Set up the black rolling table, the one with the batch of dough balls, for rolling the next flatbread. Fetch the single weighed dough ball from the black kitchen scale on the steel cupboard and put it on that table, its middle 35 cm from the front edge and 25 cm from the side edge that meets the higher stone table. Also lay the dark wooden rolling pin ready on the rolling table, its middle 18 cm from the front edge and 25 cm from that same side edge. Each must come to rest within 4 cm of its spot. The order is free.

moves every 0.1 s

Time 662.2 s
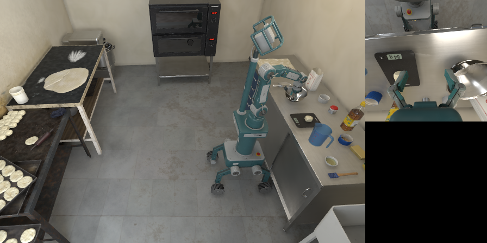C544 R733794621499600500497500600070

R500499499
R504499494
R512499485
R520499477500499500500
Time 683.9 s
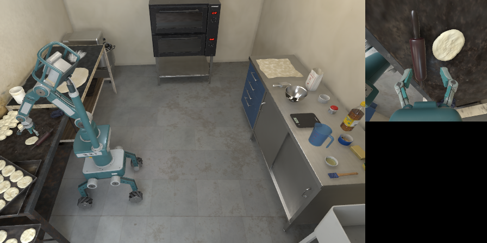C544 R194838560500600501406500534056

R505498498499502500500
hold
R501499501
R502501501500500500515
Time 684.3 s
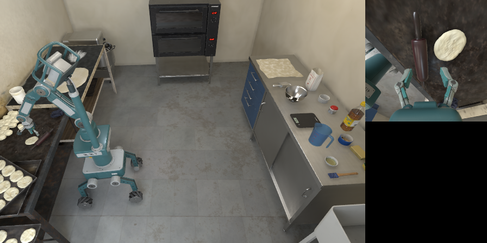C544 R194838560500600500406500535056

R507509505
R513519509
R514526510
R513528508500500500500
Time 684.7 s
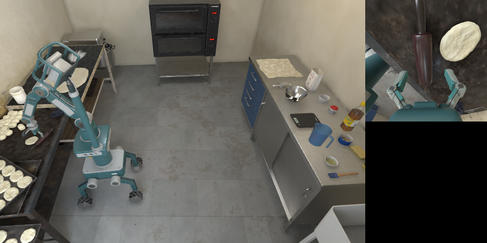C544 R199847563500600500406500535070

R510527505
R506523504
R503519502
R502514501
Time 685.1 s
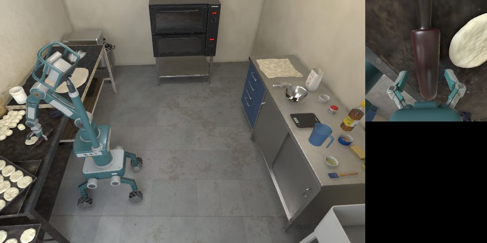C544 R201858564500600500406500535070

R501507501
hold
hold
R501498500
R501498500500500500460
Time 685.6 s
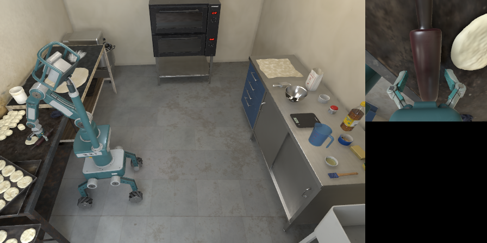C544 R201859564500600500406500535070

R501498500500500500460
R501499501500500500460
R501499501500500500460
R501499501500500500460
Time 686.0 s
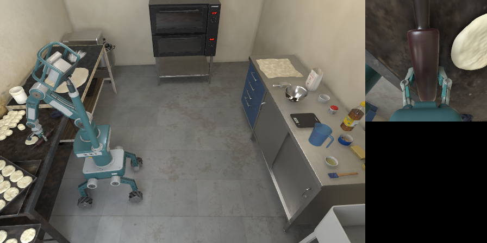C544 R201859564500600500406500535042

R500499500500500500490
R500497500500500500490
R500486500500500500490
R500472502500499500500
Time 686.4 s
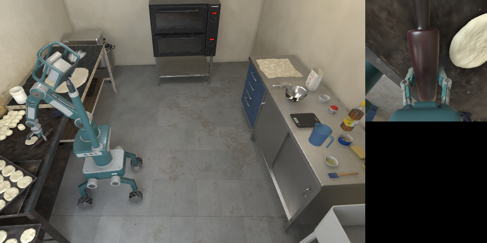C544 R201857564501600500406500535041

R497461507500495500500
R493459514500490500500
R488468523500486500500
R484481530500483500500
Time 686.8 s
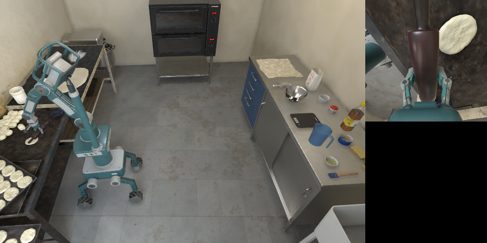C544 R197841571500600500402500519041

R483492533501482500500
R483497532501482500500
R483498531500482500500
R484498530500482500500
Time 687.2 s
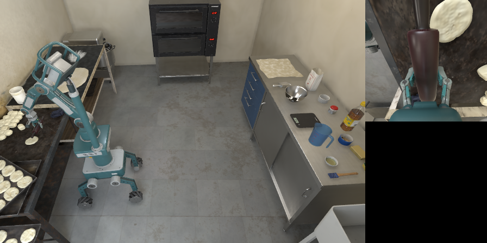C544 R189840585501600500400501492041

R484498530501482501500
R484500531501482500500
R484506531500482500500
R485513529500483500500
